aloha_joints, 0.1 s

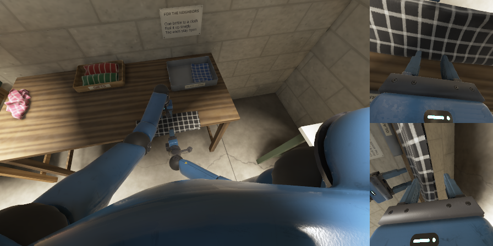R joints -47 -7 80 -68 -45 -3, 471 -5 -6, 89 0 -46, -46 0 -89, 61. L joints -21 37 48 0 -86 19, 603 10 41, 0 0 -100, 4 100 0, 49. Torso joints 748. Base. Camera 94 -13 836, 47 -9 -88, -19 -98 0
[-0.375, 0.652, 0.840, -0.003, -1.497, 0.335, 0.52, -0.826, -0.119, 1.388, -1.186, -0.779, -0.049, 0.65, 0.748, 0.000, 0.000, 0.000]

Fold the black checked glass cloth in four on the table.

[-0.384, 0.671, 0.783, -0.003, -1.458, 0.377, 0.52, -0.818, -0.073, 1.308, -1.260, -0.758, 0.023, 0.65, 0.748, 0.000, 0.000, 0.000]
